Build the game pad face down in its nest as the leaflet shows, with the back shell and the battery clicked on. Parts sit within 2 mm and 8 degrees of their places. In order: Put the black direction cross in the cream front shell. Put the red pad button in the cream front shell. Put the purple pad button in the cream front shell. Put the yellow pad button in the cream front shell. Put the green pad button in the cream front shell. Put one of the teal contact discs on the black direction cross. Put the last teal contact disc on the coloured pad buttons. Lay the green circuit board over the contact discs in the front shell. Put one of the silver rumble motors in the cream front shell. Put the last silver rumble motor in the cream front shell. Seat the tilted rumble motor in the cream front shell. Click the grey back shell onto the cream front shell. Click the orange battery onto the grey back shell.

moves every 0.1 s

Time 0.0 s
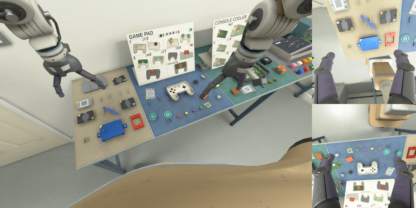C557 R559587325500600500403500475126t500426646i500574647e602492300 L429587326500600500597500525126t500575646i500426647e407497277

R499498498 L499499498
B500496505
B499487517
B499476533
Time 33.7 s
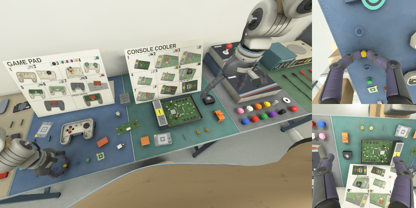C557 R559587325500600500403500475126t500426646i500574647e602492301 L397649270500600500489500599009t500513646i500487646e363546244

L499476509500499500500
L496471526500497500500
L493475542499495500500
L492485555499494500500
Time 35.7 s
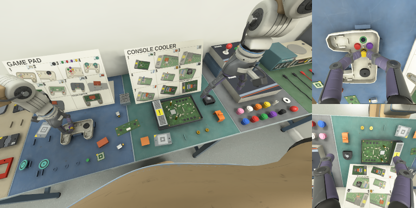C557 R559587325500600500403500475126t500426646i500574647e602492300 L390647313500600500475500597009t500513646i500487646e380546270

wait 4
L500499498
hold
hold
hold
Lt500497499i500505498
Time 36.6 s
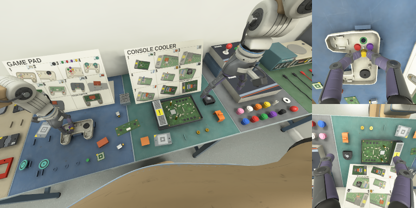C557 R559587325500600500403500475126t500426646i500574647e602492300 L390647313500600500475500597009t500513646i500487646e380546270

Lt500501500i500501500
Lt500502500i500498500
Lt500503500i500497500
hold
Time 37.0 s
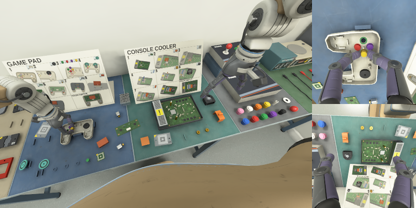C557 R559587325500600500403500475126t500426646i500574647e602492300 L390647313500600500475500597014t500515646i500485647e380546270

hold
Lt500501500i500499500
hold
L500493498t500501500i500499500
L500483498
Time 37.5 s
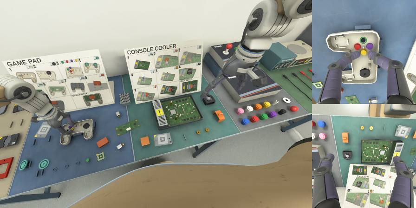C557 R559587325500600500403500475126t500426646i500574647e602492300 L390646313500600500475500597017t500517646i500484647e380545269

L508477488500497500500
L522477472500493500500
L533482458500488500500
L539490451500485500500
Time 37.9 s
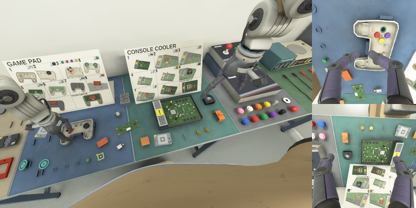C557 R559587324500600500403500475126t500426646i500574647e602492301 L400638301500600501463499593017t500517646i500483647e373541263

L540498449499484500500e494504492
L542501447499483499500
L537505453499486499500
L531510462499490499500
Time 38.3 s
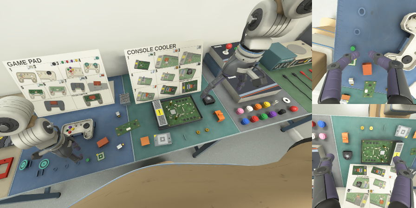C557 R559587325500600500403500475126t500426646i500574647e602492301 L416639280500600501443499582017t500517646i500483647e372545261

L520511475499495500500
L509506488
hold
L500499499500500499500
